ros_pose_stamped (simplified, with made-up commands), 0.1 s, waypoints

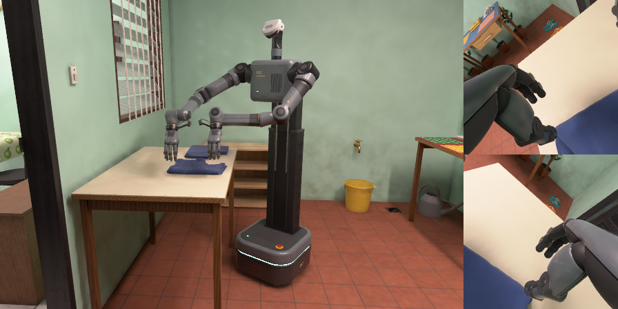R 670 -242 107, -6 -4 -100, 81 59 -7, 52, tips 17 12 123, 27 81 125, 6 81 124, -16 81 121. L 550 -83 115, -6 -4 -100, -81 -58 8, 51, tips 17 -13 124, 27 -81 124, 6 -81 124, -16 -82 121. Base. Camera 1839 1004 520, -78 -58 -23, -60 80 0
right_pose: {position: {x: 0.6704, y: -0.2418, z: 0.1073}, orientation: {x: -0.452, y: -0.891, z: 0.030, w: 0.019}}
right_gripper: {position: 0.0522}
right_thumb: {thumb_x: 0.0171, thumb_y: 0.0125, thumb_z: 0.1231}
right_index: {index_x: 0.0267, index_y: 0.0810, index_z: 0.1247}
right_middle: {middle_x: 0.0056, middle_y: 0.0813, middle_z: 0.1244}
right_ring: {ring_x: -0.0157, ring_y: 0.0814, ring_z: 0.1210}
left_pose: {position: {x: 0.5496, y: -0.0831, z: 0.1146}, orientation: {x: 0.889, y: -0.456, z: -0.018, w: 0.033}}
left_gripper: {position: 0.0514}
left_thumb: {thumb_x: 0.0171, thumb_y: -0.0131, thumb_z: 0.1235}
left_index: {index_x: 0.0266, index_y: -0.0806, index_z: 0.1244}
left_middle: {middle_x: 0.0056, middle_y: -0.0814, middle_z: 0.1243}
left_ring: {ring_x: -0.0157, ring_y: -0.0817, ring_z: 0.1213}
base: {forward: 0.0000, left: 0.0000, turn_left: 0.000}

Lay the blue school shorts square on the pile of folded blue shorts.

right_pose: {position: {x: 0.6721, y: -0.2397, z: 0.1072}, orientation: {x: -0.448, y: -0.893, z: 0.031, w: 0.017}}
right_gripper: {position: 0.0525}
right_thumb: {thumb_x: 0.0172, thumb_y: 0.0122, thumb_z: 0.1232}
right_index: {index_x: 0.0265, index_y: 0.0812, index_z: 0.1247}
right_middle: {middle_x: 0.0056, middle_y: 0.0814, middle_z: 0.1245}
right_ring: {ring_x: -0.0157, ring_y: 0.0819, ring_z: 0.1210}
left_pose: {position: {x: 0.5500, y: -0.0814, z: 0.1137}, orientation: {x: 0.891, y: -0.453, z: -0.018, w: 0.033}}
left_gripper: {position: 0.0517}
left_thumb: {thumb_x: 0.0172, thumb_y: -0.0128, thumb_z: 0.1236}
left_index: {index_x: 0.0265, index_y: -0.0811, index_z: 0.1245}
left_middle: {middle_x: 0.0056, middle_y: -0.0815, middle_z: 0.1243}
left_ring: {ring_x: -0.0159, ring_y: -0.0815, ring_z: 0.1213}
base: {forward: -0.0092, left: 0.0002, turn_left: -0.049}
